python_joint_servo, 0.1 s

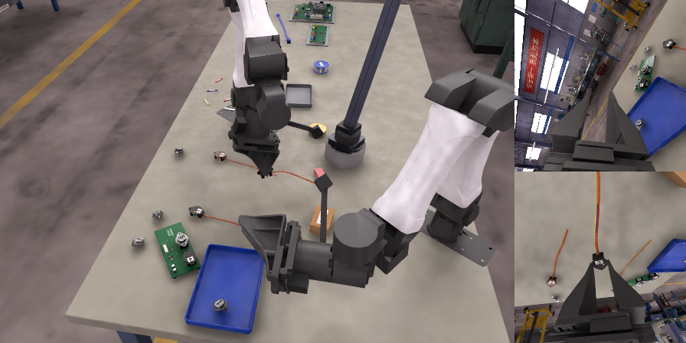R joints 55 -2 117 57 107 87, 231 -66 69, 31 -6 -95, 52 84 12, 25. L joints 8 14 136 -54 38 99, 436 87 171, 50 -86 -7, -25 -7 -97, 30. Camera 728 402 676, -53 -52 -67, -70 72 -1
right.servo_j([0.962, -0.031, 2.049, 0.990, 1.861, 1.517])
right.gripper.move(0.025)
left.servo_j([0.133, 0.238, 2.378, -0.938, 0.661, 1.736])
left.gripper.move(0.030)

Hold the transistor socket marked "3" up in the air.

right.servo_j([0.797, -0.065, 2.123, 0.789, 1.659, 1.451])
right.gripper.move(0.015)
left.servo_j([0.138, 0.239, 2.374, -0.937, 0.665, 1.736])
